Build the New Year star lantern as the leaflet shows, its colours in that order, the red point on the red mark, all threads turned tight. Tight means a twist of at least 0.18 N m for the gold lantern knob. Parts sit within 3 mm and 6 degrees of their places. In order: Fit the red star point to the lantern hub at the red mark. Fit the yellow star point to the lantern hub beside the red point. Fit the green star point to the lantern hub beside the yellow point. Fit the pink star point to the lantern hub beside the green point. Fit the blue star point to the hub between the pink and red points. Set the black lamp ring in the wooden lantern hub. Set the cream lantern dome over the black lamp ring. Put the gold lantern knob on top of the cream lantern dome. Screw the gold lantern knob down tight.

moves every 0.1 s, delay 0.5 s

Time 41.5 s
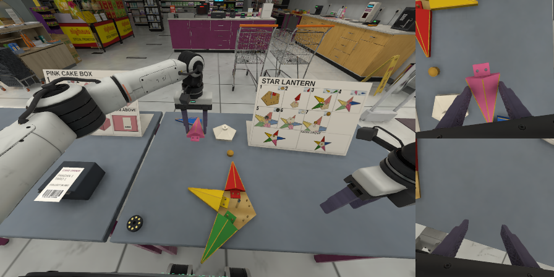C546 R591603283500600500599500514074e638536225 L488603358500600500400500505061e435539305

hold
hold
B500500504
B498500515
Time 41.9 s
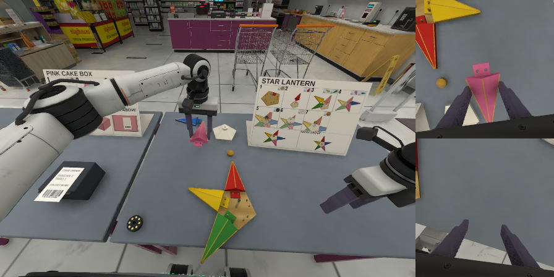C546 R591603283500600500599500514074e638536225 L493603351500600500401500514061e434539304

B495500531
R499499500 L498499500 B492500546
R499499501 B490499557
L499500500 B489499564
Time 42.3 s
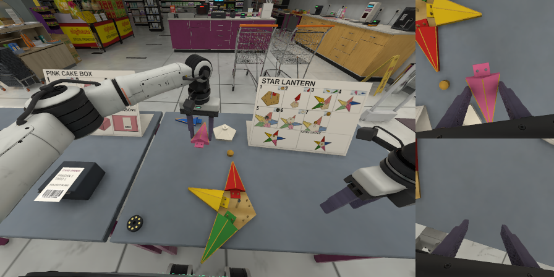C546 R591603283500600500599500514074e638536225 L494603350500600500401500515061e434540304

L500500499 B489499568
B490500567
B490500561
B492500551
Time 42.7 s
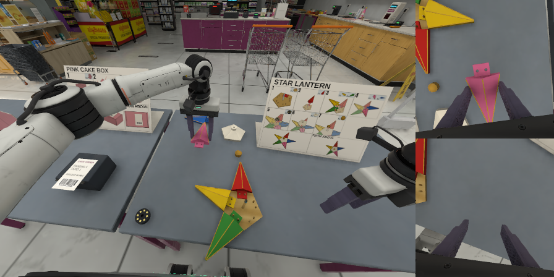C546 R591603283500600500599500514074e638536225 L493603350500600500401500515061e434539304

B494499538
B496499523
L501500500
R501500499 L502500500
